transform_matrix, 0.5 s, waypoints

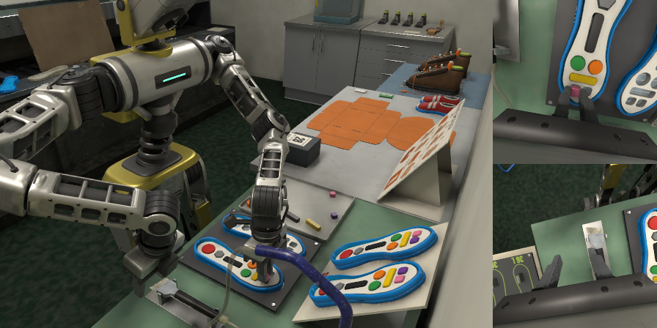R 326 -306 926, -29 -3 -96, -8 100 0, 50. L 457 -87 848, 0 0 -100, -8 100 0, 17. Base. Camera 806 -603 1512, -53 68 -51, 79 61 -1
right matrix: -0.952 -0.080 -0.294 0.326 -0.075 0.997 -0.028 -0.306 0.295 -0.004 -0.955 0.926; gripper: 0.050
left matrix: -0.997 -0.080 0.003 0.457 -0.080 0.997 0.002 -0.087 -0.003 0.002 -1.000 0.848; gripper: 0.017
base: 0.000 0.000 0.000

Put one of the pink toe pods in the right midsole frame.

right matrix: -0.952 -0.080 -0.294 0.326 -0.075 0.997 -0.027 -0.305 0.296 -0.004 -0.955 0.926
left matrix: -0.997 -0.080 0.003 0.458 -0.080 0.997 0.002 -0.087 -0.003 0.002 -1.000 0.840; gripper: 0.032
